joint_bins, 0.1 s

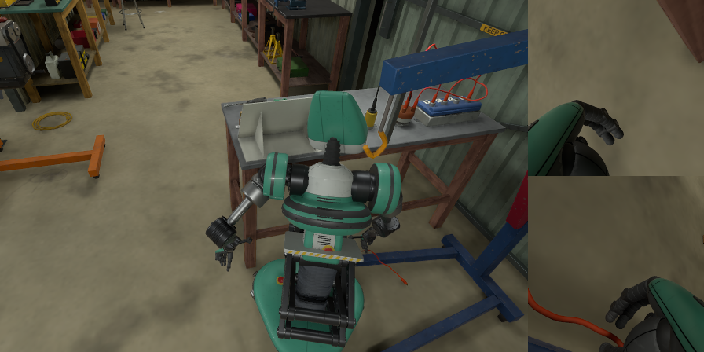R joints 40 19 -34 32 -6 -15 32, 456 -352 110, -22 -26 -94, 97 4 -24, 23, tips 15 28 125, 24 66 126, 6 66 125, -10 40 66, -22 39 58. L joints -20 36 -3 91 3 -43 58, 151 438 211, -51 -1 -86, -70 -58 42, 46, tips 15 -16 124, 24 -78 126, 7 -77 126, -10 -40 66, -21 -39 59. Torso joints 8. Base. Camera -771 149 1679, 75 8 -66, 13 -99 3

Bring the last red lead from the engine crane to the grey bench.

130 126 128 123 127 131 128 60 128 128 128 128 128 128 128 128 128 128 128 128 128 128 128 128 128 128 128 128 128 128 123 128 128 128 128 128 128 128 128 128 128 128 128 128 128 128 128 128 128 128
